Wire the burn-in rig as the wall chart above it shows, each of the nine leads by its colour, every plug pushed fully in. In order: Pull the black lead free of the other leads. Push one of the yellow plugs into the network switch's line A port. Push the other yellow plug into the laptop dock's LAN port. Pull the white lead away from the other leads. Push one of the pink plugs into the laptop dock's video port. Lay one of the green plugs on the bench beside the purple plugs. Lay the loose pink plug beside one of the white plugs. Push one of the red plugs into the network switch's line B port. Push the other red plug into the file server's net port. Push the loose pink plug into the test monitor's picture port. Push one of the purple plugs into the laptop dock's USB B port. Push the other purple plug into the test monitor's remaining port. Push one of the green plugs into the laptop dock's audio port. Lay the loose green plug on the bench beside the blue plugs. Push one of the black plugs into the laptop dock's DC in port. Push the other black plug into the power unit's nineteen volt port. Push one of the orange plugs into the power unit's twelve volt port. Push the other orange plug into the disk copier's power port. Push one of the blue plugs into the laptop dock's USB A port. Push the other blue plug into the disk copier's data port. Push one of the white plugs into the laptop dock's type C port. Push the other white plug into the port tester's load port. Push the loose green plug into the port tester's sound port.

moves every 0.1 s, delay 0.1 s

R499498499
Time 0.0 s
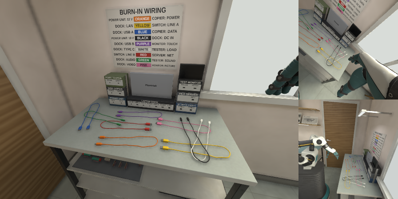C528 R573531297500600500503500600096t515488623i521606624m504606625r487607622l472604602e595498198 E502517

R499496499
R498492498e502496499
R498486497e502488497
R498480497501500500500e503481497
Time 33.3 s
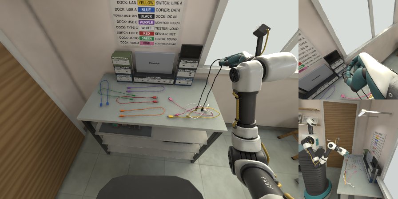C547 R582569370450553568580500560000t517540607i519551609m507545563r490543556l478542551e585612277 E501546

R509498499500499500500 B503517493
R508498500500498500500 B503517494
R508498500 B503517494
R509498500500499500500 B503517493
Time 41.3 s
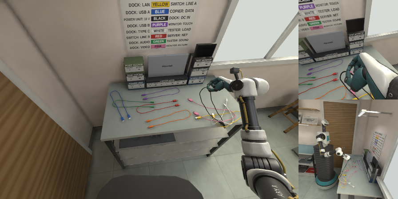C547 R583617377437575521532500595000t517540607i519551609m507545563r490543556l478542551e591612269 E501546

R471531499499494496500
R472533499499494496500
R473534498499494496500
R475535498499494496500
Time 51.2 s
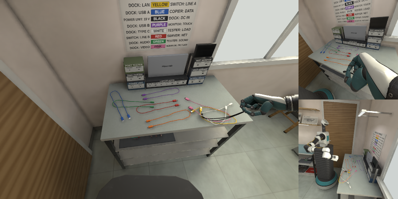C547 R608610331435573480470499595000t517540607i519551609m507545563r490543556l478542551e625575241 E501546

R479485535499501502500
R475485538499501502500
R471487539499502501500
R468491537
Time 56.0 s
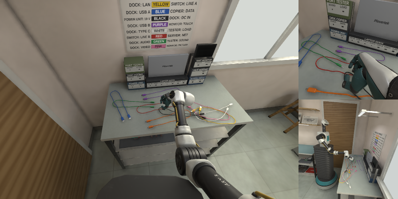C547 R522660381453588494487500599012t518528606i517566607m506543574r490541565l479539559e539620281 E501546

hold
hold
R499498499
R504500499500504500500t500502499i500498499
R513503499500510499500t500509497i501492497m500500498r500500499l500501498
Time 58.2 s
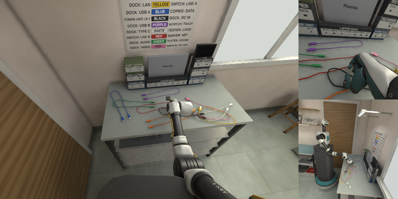C547 R536671383459590515535500594007t517531607i518562607m506543574r490540566l478539560e537625273 E501546

R499505499
R499503499
R499500500
hold
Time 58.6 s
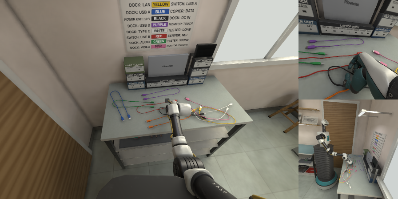C547 R536674383459590515535501594007t517531607i518562607m506543574r490540566l478539560e537625273 E501546

hold
Rt500505500i500495501
hold
Ri500495500
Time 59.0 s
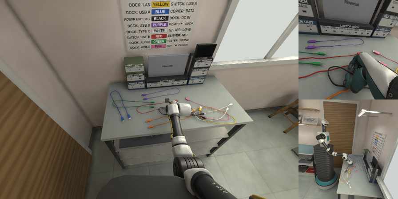C547 R536675383459590515535500594005t517532607i518561608m506543574r490540566l478539560e537625273 E501546

Ri501494500
Rt500501500i501494500
Rt500501499i501495499
Ri501497498r500500499l501500499
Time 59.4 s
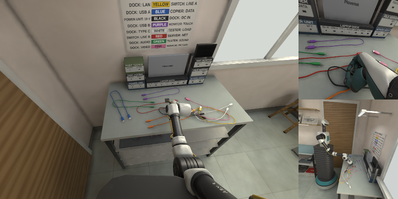C547 R536675383459590515535500594000t517537607i519553609m506543574r490540566l478539560e537625273 E501546

Rt502509494i502490493m500500498r500500498l501500498
Rt502517489i503484488m500500497r500500497l501500497
Rt503520487i504482486m500500497r500500497
Rm500500497r500500497l500500497
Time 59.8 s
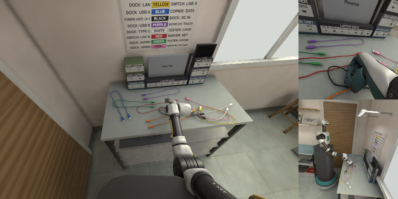C547 R536675383459590515535500594000t518538605i520551607m506543572r490540564l479539557e537625273 E501546

Ri504482486m500500497r500500497
R499498499t503520487m500500497r500500497l500500498
R499496499m500500497r500500497l501501498
R499493499m500500497l501501498
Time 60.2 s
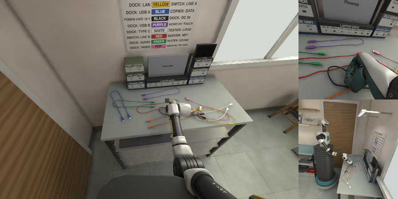C547 R536674383459590515535500594000t518538606i519551607m506544568r490540560l479539555e537625273 E501546

R499483499i504481485m500500497r500501497l500501498
R499475499t503520486m500500497l500501498
R499480499
Rt503521486m500501498r499501499l500501499
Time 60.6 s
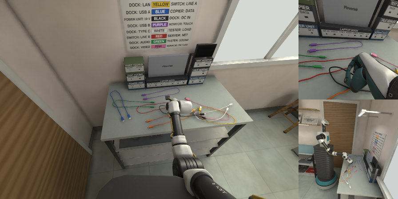C547 R536668383459590515535500594000t518538606i520551608m507544564r490541557l479541552e536625273 E501546

hold
Rm500501499r500501499
Rr500501499
hold
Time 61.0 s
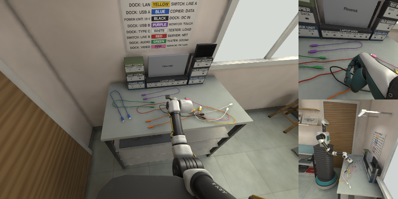C547 R536667383459590515535500594000t518539606i519551608m507545563r490542556l478542551e536625273 E501546

hold
R502493499501499500500r500501500
R505488499501497501500
R508481498501495502500
R511476498501494503500
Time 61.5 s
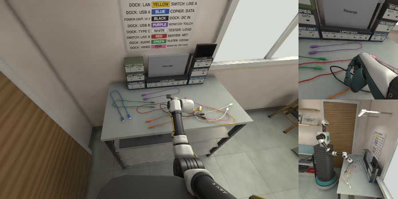C547 R536665383459590515534500594000t518539606i519551608m507545563r490543556l478542551e538626273 E501546

R514470497501492504500
R515467497501491505500
R516465497501490505500
R516465496501490505500
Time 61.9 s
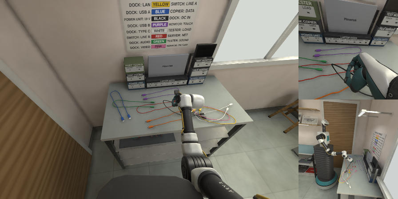C547 R541655382453587512525500597000t518539606i519551608m507545563r490543556l478542551e546625274 E501546

R516464495501490505500
R515465494501490505500
R516465494501490505500
R516465494500490506500
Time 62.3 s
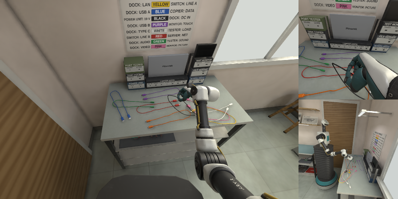C547 R549639380445583506509499600000t518539606i519551608m507545563r490543556l478542551e559622277 E501546

R515464493500490506500
R514464493500491506500
R513465493499491506500
R513464494499491506500
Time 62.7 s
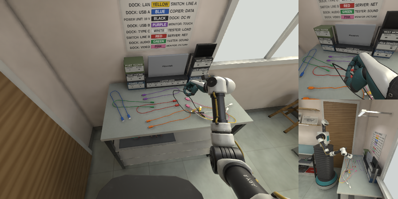C547 R555625377438578498495499600000t518539606i519551608m507545563r490543556l478542551e571616280 E501546

R512464495499492506500
R510463497499492506500i505480484
R508462498499493505500
R506463499499494505500
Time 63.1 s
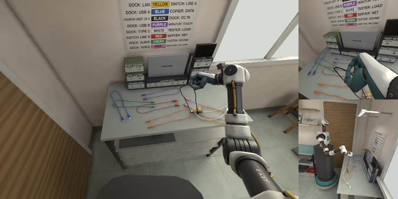C547 R560610375432573488483500598000t518539606i519551608m507545563r490543556l478542551e581607285 E501546

R505468500499495505500t503521485
R503473501499496504500
R502479500499497503500
R501486499
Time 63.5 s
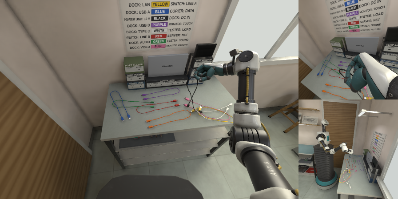C547 R563597375429568482475500597000t518539606i519550608m507545563r490543556l478542551e584598290 E501546

R500491499
R499496499
hold
hold
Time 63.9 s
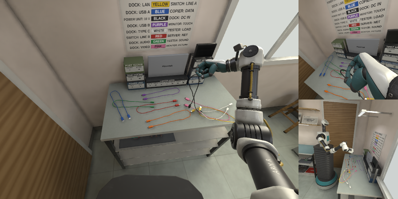C547 R563593375428566481474500597000t518539606i519550608m507545563r490543556l478542551e584596291 E501546

hold
hold
hold
hold
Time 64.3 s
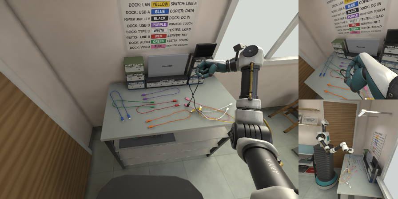C547 R563593375428566481474500597000t518539606i519550608m507545563r490543556l478542551e584596291 E501546

hold
hold
hold
hold
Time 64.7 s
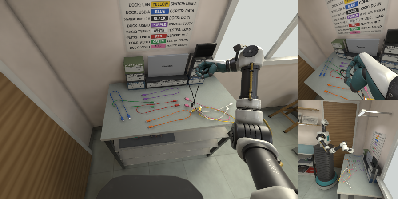C547 R563593375428566481474500597000t518539606i519550608m507545563r490543556l478542551e584596291 E501546

hold
hold
hold
hold
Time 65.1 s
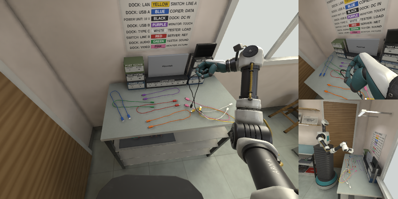C547 R563593375428566481474500597000t518539606i519550608m507545563r490543556l478542551e584596291 E501546

hold
hold
hold
hold
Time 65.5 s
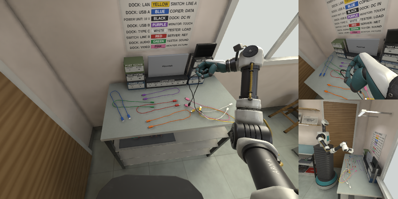C547 R563593375428566481474500597000t518539606i519550608m507545563r490543556l478542551e584596291 E501546

hold
hold
hold
hold
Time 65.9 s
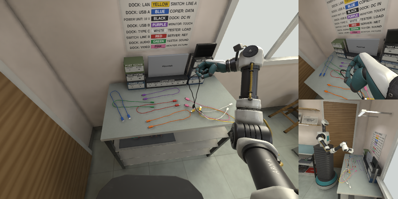C547 R563593375428566481474500597000t518539606i519550608m507545563r490543556l478542551e584596291 E501546

hold
hold
hold
hold
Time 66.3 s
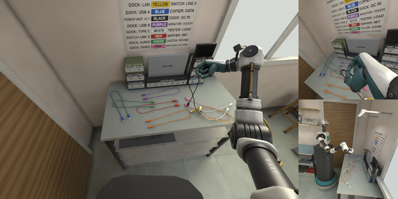C547 R563593375428566481474500597000t518539606i519550608m507545563r490543556l478542551e584596291 E501546

hold
hold
hold
hold
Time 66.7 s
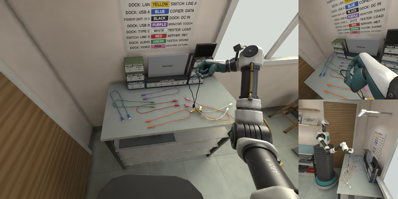C547 R563593375428566481474500597000t518539606i519550608m507545563r490543556l478542551e584596291 E501546

hold
hold
hold
hold
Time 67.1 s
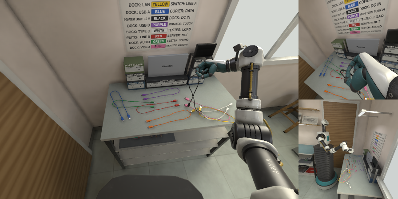C547 R563593375428566481474500597000t518539606i519550608m507545563r490543556l478542551e584596291 E501546

Rt503522485
hold
hold
hold
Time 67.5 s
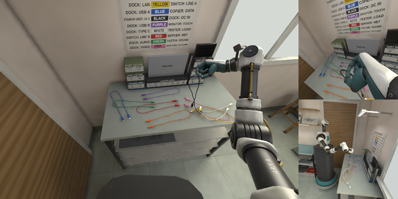C547 R563593375428566481474500597000t518539607i519550608m507545563r490543556l478542551e584596291 E501546

Ri505480483
hold
hold
hold
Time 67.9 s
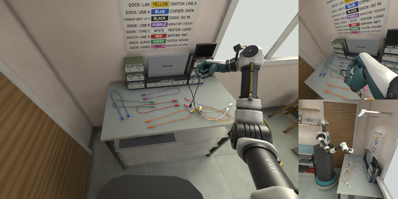C547 R563593375428566481474500597000t518539607i519550608m507545563r490543556l478542551e584596291 E501546

hold
hold
hold
hold
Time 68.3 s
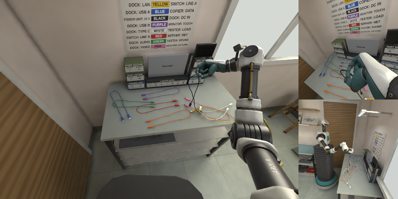C547 R563593375428566481474500597000t518539607i519550608m507545563r490543556l478542551e584596291 E501546

hold
hold
hold
hold
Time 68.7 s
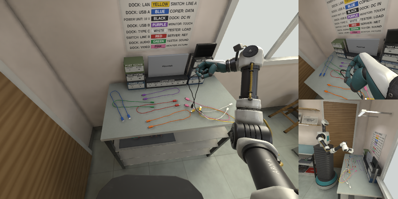C547 R563593375428566481474500597000t518539607i519550608m507545563r490543556l478542551e584596291 E501546

hold
hold
hold
hold
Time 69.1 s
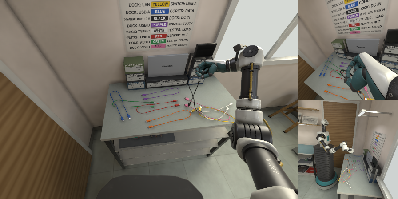C547 R563593375428566481474500597000t518539607i519550608m507545563r490543556l478542551e584596291 E501546

hold
hold
hold
hold
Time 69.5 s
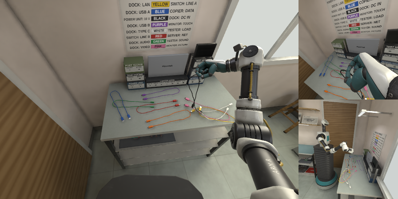C547 R563593375428566481474500597000t518539607i519550608m507545563r490543556l478542551e584596291 E501546

hold
R496493497500500501500
R492487494
R488479491500499502500
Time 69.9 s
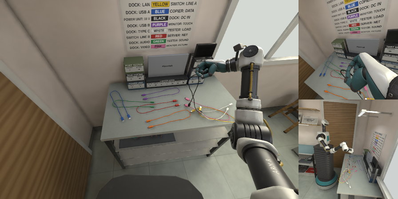C547 R563593375427566481474500597000t518539607i519550608m507545563r490543556l478542551e584596291 E501546

R485473489499499503500
R482467488499500504500
R479464487499500505500
R478463486499500505500
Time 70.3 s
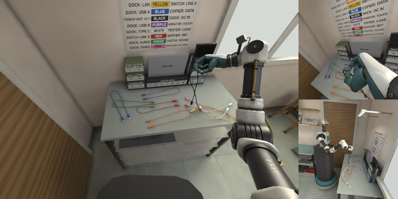C547 R557582371425563480474500596000t518539607i519550608m507545563r490543556l478542551e585596291 E501546

R477463486498499505500
R480468488498499505500
R483473491499500504500
R487480493500500503500
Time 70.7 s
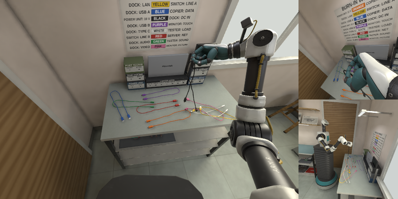C547 R548568366421557478473500596000t518539607i519550608m507545563r490543556l478542551e584594293 E501546

R491486495500500502500
R495492497
R498496498500500501500
hold
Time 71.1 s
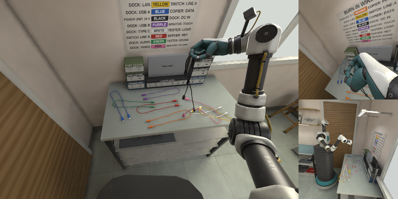C547 R545562364419554478473500596000t518539607i519550608m507545563r490543556l478542551e583594294 E501546

hold
hold
hold
hold
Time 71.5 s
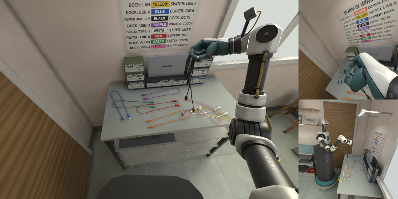C547 R545562364419554478473499596000t518539607i519550608m507545563r490543556l478542551e583594294 E501546

hold
hold
hold
hold
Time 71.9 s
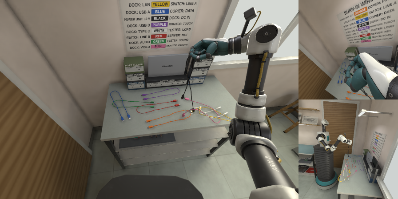C547 R545562364419554478473499596000t518539607i519550608m507545563r490543556l478542551e583594294 E501546

hold
hold
hold
hold
